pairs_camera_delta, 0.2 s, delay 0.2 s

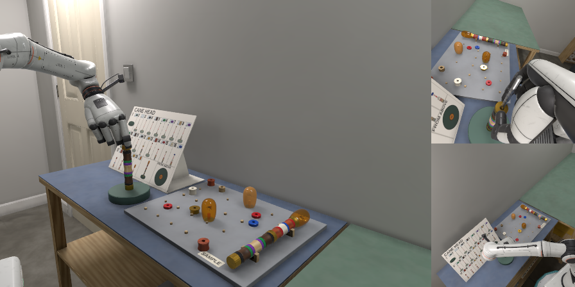R -296 14 1002, 26 88 39, 49 23 -84, 12, tips 24 42 155, 25 85 157, 9 64 89, -15 61 79, -31 59 73. Base. Camera 429, 0 -97 -24

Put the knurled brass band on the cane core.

position x=+3 y=+0 z=+1 rotation rx=-0.2 ry=+0.3 rz=+0.1 grip=+1 thumb thumb_x=+0 thumb_y=-1 thumb_z=+0 index index_x=+0 index_y=+1 index_z=+0 middle middle_x=+0 middle_y=+0 middle_z=+0 ring ring_x=+0 ring_y=+0 ring_z=+0 little little_x=+1 little_y=-1 little_z=+0 | base forward=+0 left=+0 turn_left=+0.0
